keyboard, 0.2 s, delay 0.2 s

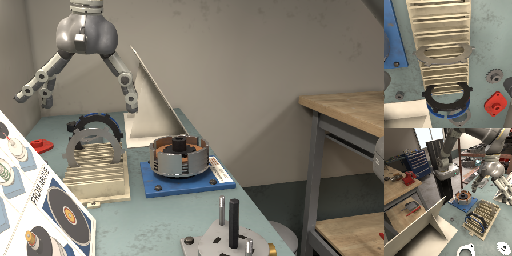R -215 148 698, -11 99 12, -99 -10 -10, 149, tips 0 -87 176, 30 124 157, 0 85 178, -30 125 157. Base. Camera 332, 0 29 96, 100 2 0

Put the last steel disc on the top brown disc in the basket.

> f26 s1 i8 q2 l1 x1
